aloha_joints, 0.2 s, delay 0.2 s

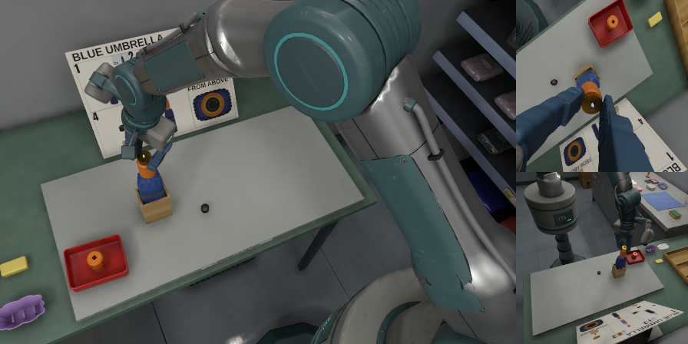R joints -8 45 92 6 31 73, 673 101 285, 18 8 -98, 92 34 20, 29. Torso joints 398. Base. Camera 219 310 1015, 30 -43 -85, -69 -71 12
[-0.136, 0.793, 1.609, 0.100, 0.543, 1.274, 0.32, 0.398, 0.000, 0.000, 0.000]

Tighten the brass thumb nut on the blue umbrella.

[-0.189, 0.806, 1.584, -0.229, 0.605, 2.408, 0.01, 0.398, 0.000, 0.000, 0.000]
